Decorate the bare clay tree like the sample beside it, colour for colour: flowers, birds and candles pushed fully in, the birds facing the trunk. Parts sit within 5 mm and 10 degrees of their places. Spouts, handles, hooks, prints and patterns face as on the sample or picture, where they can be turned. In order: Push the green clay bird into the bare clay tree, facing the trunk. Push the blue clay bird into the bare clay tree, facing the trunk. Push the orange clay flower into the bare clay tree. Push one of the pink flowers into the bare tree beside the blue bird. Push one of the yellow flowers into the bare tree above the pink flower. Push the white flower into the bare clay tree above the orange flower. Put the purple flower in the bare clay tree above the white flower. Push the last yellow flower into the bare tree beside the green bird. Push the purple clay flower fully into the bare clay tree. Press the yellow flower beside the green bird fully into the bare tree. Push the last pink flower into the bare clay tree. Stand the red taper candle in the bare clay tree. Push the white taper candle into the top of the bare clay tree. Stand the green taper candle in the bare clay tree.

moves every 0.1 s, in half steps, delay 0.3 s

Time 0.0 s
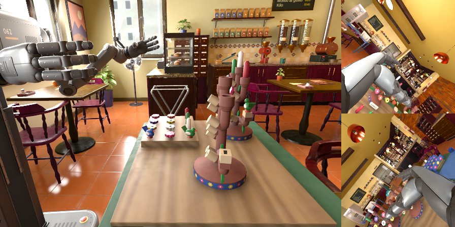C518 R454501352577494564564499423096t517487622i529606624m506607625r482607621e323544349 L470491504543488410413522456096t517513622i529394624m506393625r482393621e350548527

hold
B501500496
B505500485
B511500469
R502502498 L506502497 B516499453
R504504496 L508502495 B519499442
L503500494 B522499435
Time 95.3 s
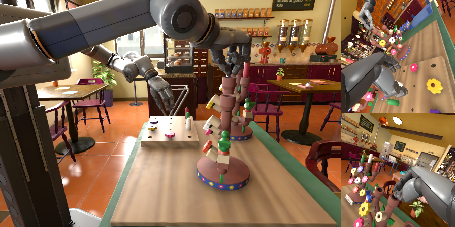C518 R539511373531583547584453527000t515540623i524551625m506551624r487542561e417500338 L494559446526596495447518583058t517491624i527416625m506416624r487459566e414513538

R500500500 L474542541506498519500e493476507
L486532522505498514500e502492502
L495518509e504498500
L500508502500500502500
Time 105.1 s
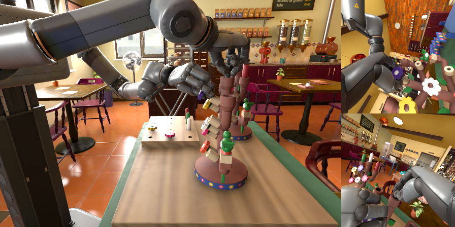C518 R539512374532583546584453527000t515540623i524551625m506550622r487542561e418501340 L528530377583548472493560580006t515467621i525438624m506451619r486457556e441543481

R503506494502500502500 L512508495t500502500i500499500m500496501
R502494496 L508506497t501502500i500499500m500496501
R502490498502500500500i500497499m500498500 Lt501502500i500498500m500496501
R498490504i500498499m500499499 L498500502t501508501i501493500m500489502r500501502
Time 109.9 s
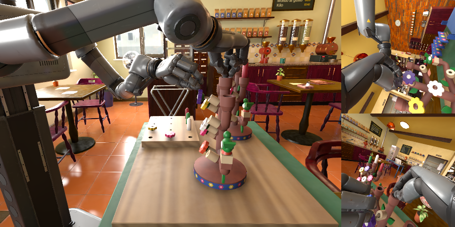C518 R537513374527583549580452536000t515540623i524551625m506551622r487542561e419498342 L520525380585548476489560580000t518459621i524444623m506445622r487460564e438545484

hold
hold
hold
R510508497500500502500
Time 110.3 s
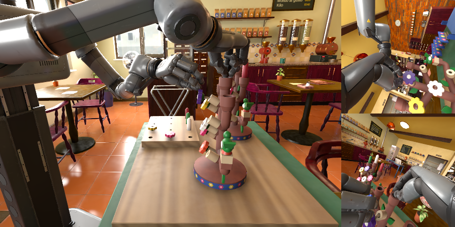C518 R537513374527583549580452536000t515540623i524551625m506551622r487542561e419498342 L520524380585548476489560580006t517464623i525441625m506442624r487460565e438545484

hold
R510510497
Ri500497499m500498500
Rm500498500 Li500500499
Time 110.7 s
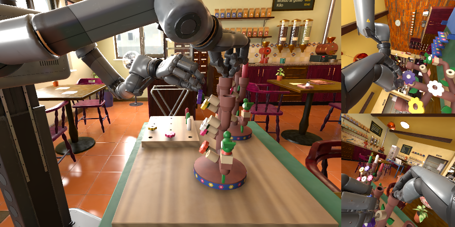C518 R538512373527583549580452537000t515540623i524551625m506550623r487542561e419498342 L520525380584548476489559580010t517467624i525440625m506440625r487460567e438545484

Rt501504499m500497499
Rt501507498i500495498m500495498
Rt502508498r500499501
R498506500500500500500t502509497i499494498m500494498
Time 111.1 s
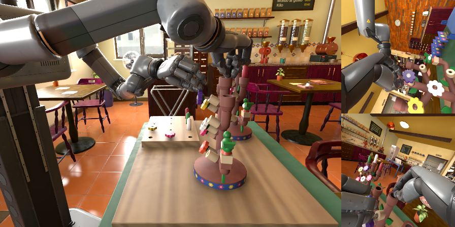C518 R539513373527583549580452536000t515540623i524551625m506551624r487542561e420498342 L521525379584548476489559580010t517467624i525440625m506440625r487460567e438545484

Rm500494497
Rt502510497i499493498m500493497
R500500502t502511496r500500499 L498500500
R500486502t503512495i499492496m500492496 L492496501
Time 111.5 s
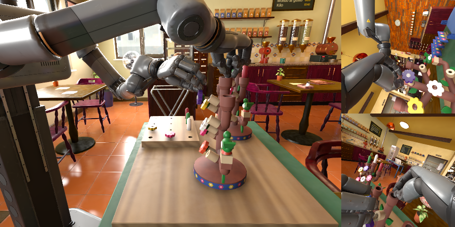C518 R539513373527583549580452536000t516541623i524550625m506551625r487541562e419498342 L521525379584548476489559580010t517467624i525440624m506440625r487460567e438545484

R500474500t503513495 L490496503
R498468498t503513495i500494497m500495497 L494496503
R498478500t503514495m500495497r500501499
R500490500t503515495i499493497
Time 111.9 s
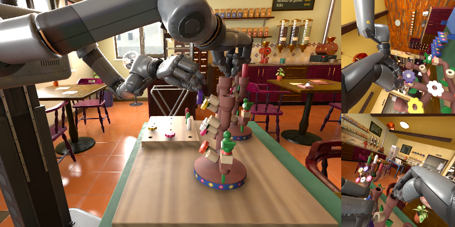C518 R539512373527583549580452536000t516541623i524549625m506549624r487541562e420497342 L520525379584548476489559580010t517467624i525440624m506440625r487460567e438545484

Rt503516494i499492496m500494496
Rt503516494i499491496m500493496
Rt503517493i499490496 L498500500
Rt502510497i499494498m500496498r500501497 L493502509500500504500t500506500i501494501m500494500
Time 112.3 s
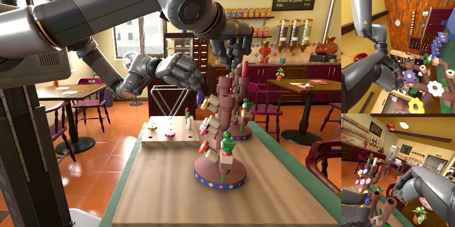C518 R539507373527583549580452536000t516542622i524551625m506549624r487542560e420495342 L520524380584548476489559580010t517467624i525440624m506440625r487460567e438545485

Rt501501499i500498499m500499500 L486506524503502508500t500511500i501488501m500488500
Rt501499499i500499499m500501500 L477510545506504515500t500516500i502484500m500483500
Rt501500499r500499500 L465518568511504525500t500518500i502482500m500482500
Ri500499500r500499502 L456526581513504531500t500515500i501486500m500486500
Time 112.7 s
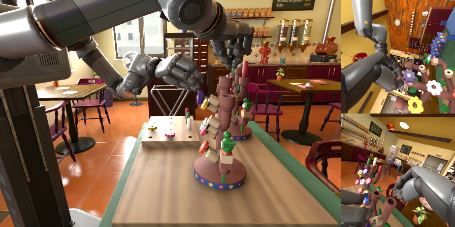C518 R539507373527583549580452536000t516543623i524551625m506550624r487542559e420495342 L519525381583550476488559580015t517469624i525437625m506438625r487460567e438544485

Rr500499503 L451530584514504533500m500491500
Rm500499500 L451536584514504535500m500496500
L453540583516506535500
L454544581516506535500
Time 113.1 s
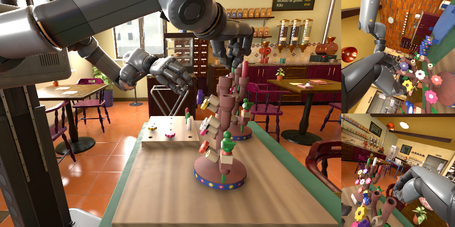C518 R539507373527583549580452536000t516541622i524552624m506551624r487542558e420495342 L512529394574564478481551584050t517486624i527419625m506419625r487460567e438538502

L456548579514504535500
Ri500498499 L456552579514504533500
Rm500499499 L458556577516506533500
L460562575516506535500
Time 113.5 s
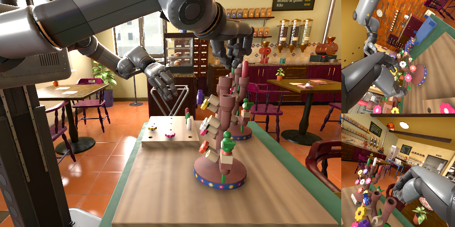C518 R539507373527583549580452536000t516541622i524552625m506550624r487541561e420495342 L499540415551584484472534590058t516491624i527416625m506416625r487460567e433524523

Rt501502500 L463566570514504535500
Rm500499500 L467570564514504533500
L472576555514504533500
L480570540513504529500
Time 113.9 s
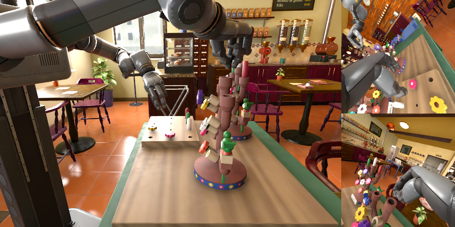C518 R539507373527583549580452536000t516540622i524551625m506550624r487542561e420495342 L488553432528596492470517594059t516491624i527416625m506416625r487460567e427505536

L490552521510504519500
L497534508505502512500
L498516502
hold
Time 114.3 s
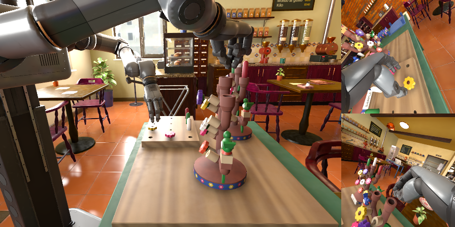C518 R539507373527583549580452536000t516541623i524552625m506550624r487542561e420495342 L482568443506600500470502595059t516491624i527416625m506416625r487460567e428494538

hold
hold
hold
Ri500498499 L502514498t500496500i500502500m500503500
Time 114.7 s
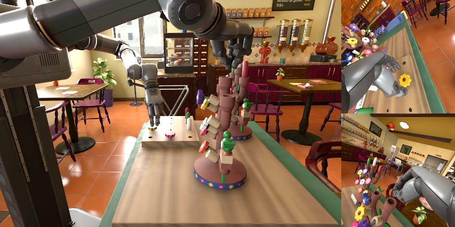C518 R539507373527583549580452536000t516541623i524552625m506550624r487542561e420495342 L482572443503600501471499596059t516491624i527416625m506416625r487460567e429496537

L502528498498500498500t500494500i500504500m500505500
L502530500i500504500m500505500
Rt501503500 L500526500500500498500t500495500i500505500m500505500
L500516500t500496500i500505500m500505500
Lt500496500i500505500m500505500
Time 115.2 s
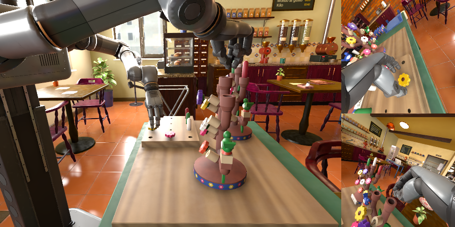C518 R539507373527583549580452536000t516541623i524552624m506550624r487542561e420495342 L482575443503600501471500596054t517488624i527418625m506418625r487460567e429499537

L500500500t500497500i499506500m500505500
Lt500496500i499506500m500505500
Rt501502499 Lt500496500i499506500m500505500
Lt500496500i499506500m500505500
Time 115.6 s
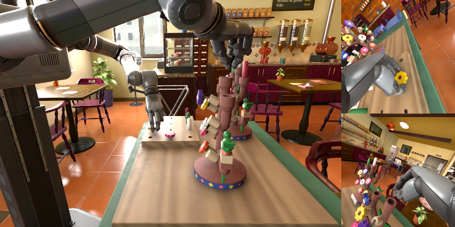C518 R539507373527583549580452536000t516541623i524552624m506550624r487542561e420495342 L482579443504600501471500596043t517483624i526423625m506424625r487460567e428502537

Lt500501500i500501500m500505500
Lm500505500
Lm500505500
Lt501497499i500503499m500501499
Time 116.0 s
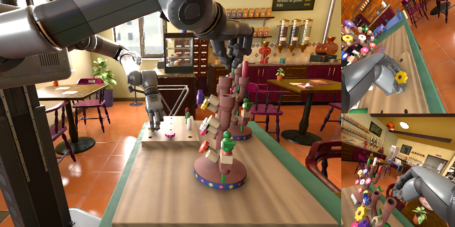C518 R539507373527583549580452536000t516541623i524552624m506550624r487542561e420495342 L482578443504600501471500596035t516481624i526428625m506429625r487460567e428502537

Lt501487498i499508498m500504498r500500498
Lt501481496i499510498m500506497r500500497
Lt501479495i499511497m500508497
Lt502477495i499513497m500509497r500500497
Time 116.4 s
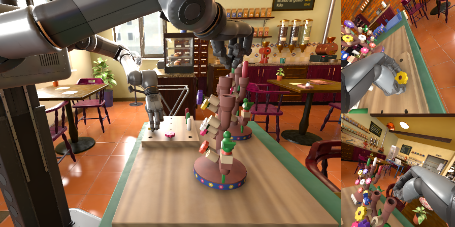C518 R539507373527583549580452536000t516541623i524552624m506550624r487542561e420495342 L482578443504600501471500596034t517482624i526429625m506434625r487460567e428502537

L500498500t503477494i499514496m500510496r500500497
L500488500
L500478500t503477494r500500497
L498470500
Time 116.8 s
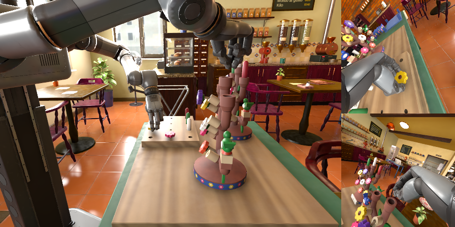C518 R539507373527583549580452536000t516541623i524552624m506550624r487542561e420495342 L482578443504600501471500596030t516479623i526430625m506434624r487460564e428502537

L500462496500500498500
L510454483499500490500m500509497r500499497
L520450464496500480500
L532454440493500473500
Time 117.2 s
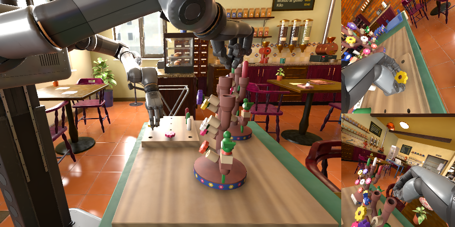C518 R539507373527583549580452536000t516541623i524552624m506550624r487542561e420495342 L482574443504600501471501596030t516479623i526430625m506435624r487460560e428498537

L540458421493498469500
L541466411492498467500t504475493i499515496m500510496r500499499
L538474407492498465500t504472492i499516496m500511496
L534478404492498465500t505469490i499518495m500513495r500499499
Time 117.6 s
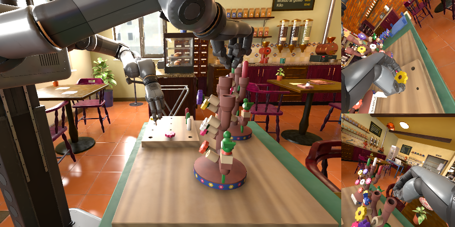C518 R539507373527583549580452536000t516541623i524552624m506550624r487542561e420495342 L487564435517598498471507596030t516479623i526430625m506435624r487459557e430502536

L532480402492500465500t504467489i498519494m500513494
L528486401492500465500
Rt500501499 L525490399492500467500
L521492397492498467500
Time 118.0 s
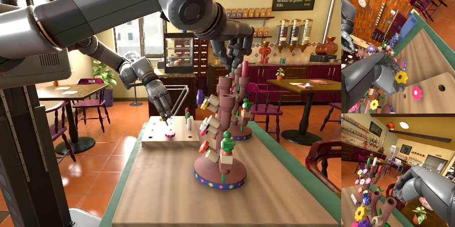C518 R539507373527583549580452536000t516541623i524552624m506550624r487542561e420495342 L497558415542591494473519594029t516478623i526430625m506435624r486458557e435523522

L519494397492498465500
Ri500498500 L517500398492500465500
Rt501502500 L515504396492500465500
L516510400492500467500
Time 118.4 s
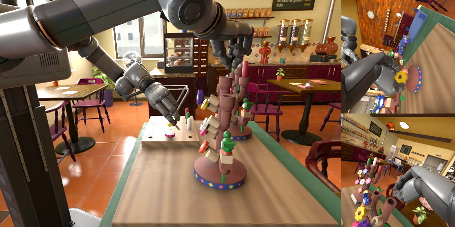C518 R539507373527583549580452536000t516541623i524552624m506550624r487542561e420495342 L504554392563577490479529593029t516478623i526430625m506435624r486457556e437538502

Rt501503500i500498499 L519516412493500469500
L521520435495500476500e474516428
Ri500498499 L520522464498500484500e485506455
L515516486
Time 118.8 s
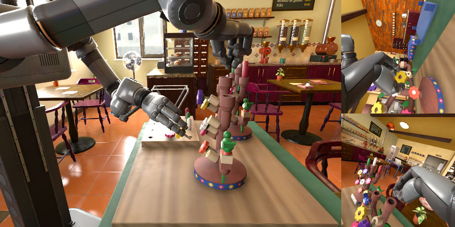C518 R539507373527583549580452536000t516540623i524552625m506550624r487542561e420495342 L508554370581557487487539591029t516478623i526430625m506435624r486457556e434548479

Lt505471491i499518495m500511496
L502502502t504477494i499515496m500508497
hold
L500502500500502498500
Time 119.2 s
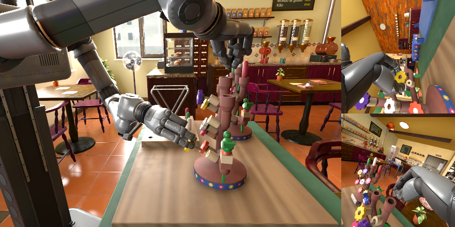C518 R539507373527583549580452536000t516541623i524552625m506550624r487542561e420495342 L513557360588546486492542591029t516478623i526430625m506435624r486457556e430550467

hold
L500500500500500500500
hold
hold
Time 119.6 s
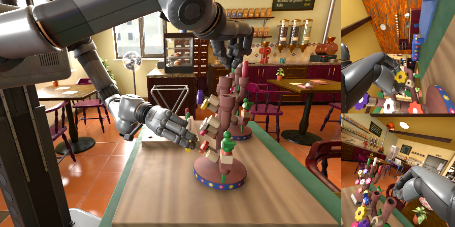C518 R539507373527583549580452536000t516541623i524552625m506550624r487542561e420495342 L513557360588546486493542590029t517479623i526430625m506435624r486457556e430550467

R494506501 L508502501501502506500
R488514503 L517504504501506510500
R490520503502500502500 L518506502501504508500
R496520500 L516508498
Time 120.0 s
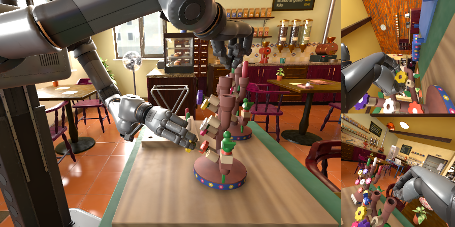C518 R539507373527583549580452536000t516541623i524552625m506550624r487542561e420495342 L513557360588546486493542590029t517479623i526430625m506435624r486457556e430550467

R502526498500500502500 L512506497
R504530496498500502500 L512506497
R506534495496500504500 L516510496
R508544495 L523514493
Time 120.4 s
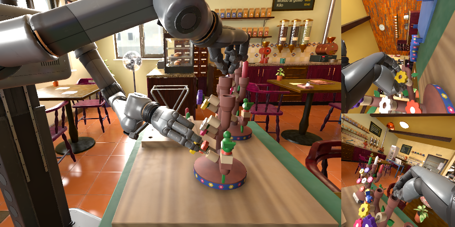C518 R537511374526583550580453536000t516541623i524552625m506550624r487542561e418499340 L517559360585551484493541591029t517479623i526430625m506435624r486457556e434548468

R510546495 L529520493t503475493
L529522493t503472492i499517495m500510496e511494493
L526518495t504469490i498519494m500511495e512494499
R508544495 Lt504467489m500512495e506498499
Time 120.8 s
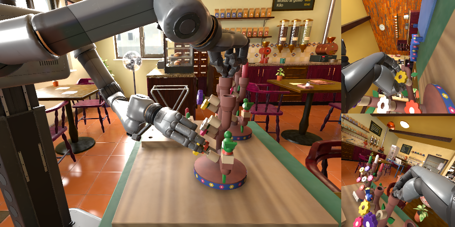C518 R537512373527583549580452536000t516541623i524552625m506552624r487541561e419498342 L519559360585550484493542591029t517479623i526430625m506435624r486457556e434548465

hold
R506544495
hold
Rt501501499
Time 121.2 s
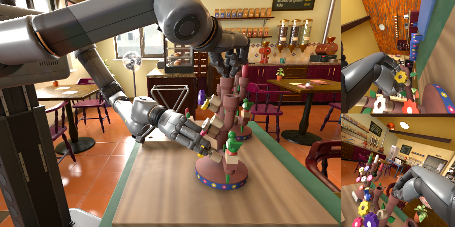C518 R537513373528583549580452536000t516541623i524552625m506554624r487541561e419498342 L521561359585550484493542591029t516478623i526430625m506436623r486457556e435547464

hold
hold
hold
hold
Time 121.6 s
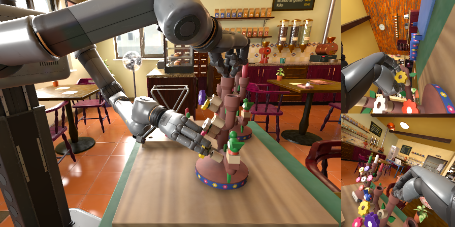C518 R537513373528583549580452536000t516541623i524552625m506555625r487541561e419499342 L522561359585550484493542591029t515478623i526430625m506435623r486457556e435547464

Rt501502500
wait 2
R507532493501498508500t502513496i499493497m500489496r500500501 L508508497t505472492i499517495m500510497
R508520495501494506500t504524489i499487494m500484493r500499500 L506506497500500500500t502488498i499507499m500504499
R508506497500490504500t505530484i499483492m500480490r500500498 L502504498t500501500i500499500m500499500
R506492499500490502500t506527485 L496500498i500499500
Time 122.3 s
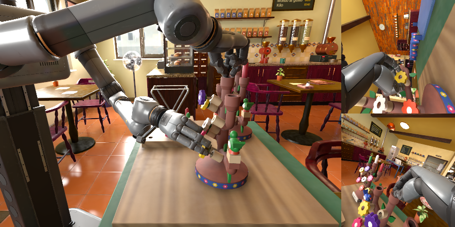C518 R537513374528583549580452536000t516541623i524552625m506555625r487541561e419499342 L522561359585550484493542591029t515478623i526430625m506435623r486457556e435547464

R502490498r500501497 L490494497500496500500t500501500i500498500m500499500
Rt506525486r500501498 L484488498502492498500t500501500i500498500m500498500
Rr500501498 L478486498502490496500t500503500i500496500m500496500
Rt504519491i499487494m500489494r500501498 L480488500500492496500i500498500e494502497
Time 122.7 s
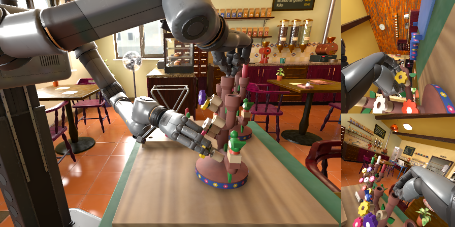C518 R539512374523583551578452541000t515546621i524551625m506550624r487541559e422494345 L522561359585550484493542591033t515480623i526429625m506434624r486457556e435547465

R500500502t503511494i499491496m500493496r500501498 L492494501t501501500m500496500r500501504
Rt502504498i500495499m500497499r500501498 L500498500500498500500t501499500i500501500m500497501r500501505
Rt501497500i500499500m500501500r500501498 L500500502t501498500m500497501r500501505
Rt500497500i500499500r500500501 Lt501498500r500501506
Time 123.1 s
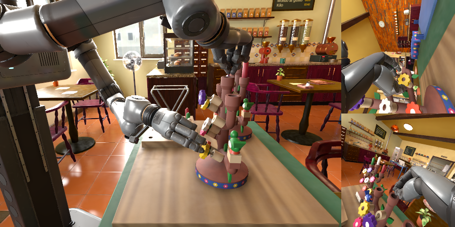C518 R538511373523583551578452541000t515546621i524552625m506550624r486542557e422493345 L518559359587548489489541590037t515482623i526426625m506431624r486457556e433548464

Ri500500499r500499503 L498500500t501498500r500501505
Rr500498504 Lr500501504
R500500500r500498504
Rm500499500r500499503 Lt500495500i499507500m500506500r500500501
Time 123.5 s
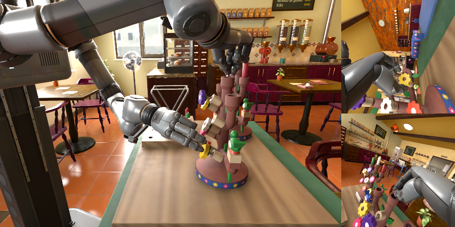C518 R538511374523583551578453541000t516541622i524552625m506551624r486543555e422493345 L518558359587548490487541590038t516481623i526426625m506427625r487459562e433548464

Rt501501500i500499500 Lt500489500i499512500m500512500r500500501
L500500500t500488500i499513500m500512500
Rr500500501 Lt500490500i499507499m500506499
Lt500497500i500504499m500503499
